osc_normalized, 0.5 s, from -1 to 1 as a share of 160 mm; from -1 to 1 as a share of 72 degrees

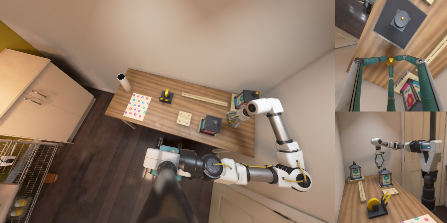R 378 -427 1036, 1 0 -100, 100 -7 1, 24, tips 0 -18 199, 15 9 199, -17 10 199. Base. Camera 51 -2 1873, 35 7 -93, 19 -98 -1

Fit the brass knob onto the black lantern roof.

[-0.120, 0.527, 0.255, 0.004, -0.001, 0.265, 0.90, 0.000, 0.000, 0.000, 0.000, 0.000, 0.000, 0.000, 0.000, 0.000, 0.000, 0.000, 0.000]
